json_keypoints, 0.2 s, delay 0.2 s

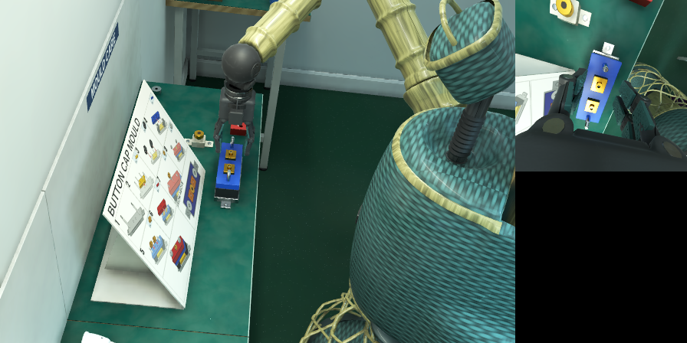R 549 -29 100, 0 0 -100, -92 -39 0, 56. Camera 85 1070 1099, 25 -70 -67, -90 -42 10
{"arm": {"points": [549.0, -28.6, 220.0, 583.8, -13.8, 99.9, 513.5, -43.5, 100.1]}}

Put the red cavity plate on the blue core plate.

{"arm": {"points": [583.7, -126.2, 217.8, 627.7, -107.8, 97.4, 537.8, -145.7, 98.2]}}
